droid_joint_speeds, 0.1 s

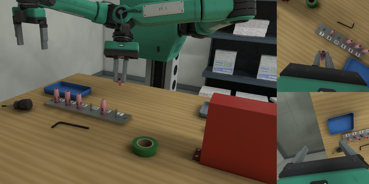R joints 106 30 -94 75 -78 97 -135, 690 -187 976, 0 0 -100, 0 100 0, 110. L joints 107 32 -105 106 77 -83 -82, 629 141 891, 38 17 -91, 40 -92 0, 16. Torso joints 485. Camera 1299 543 1137, -84 -41 -35, -46 89 5

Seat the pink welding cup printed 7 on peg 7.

[0.00, 0.00, 0.00, -0.01, 0.00, 0.00, -0.01, 0.00, -0.03, 0.33, -0.37, 0.38, -1.69, 0.67, -0.20, 1.00, -0.002]
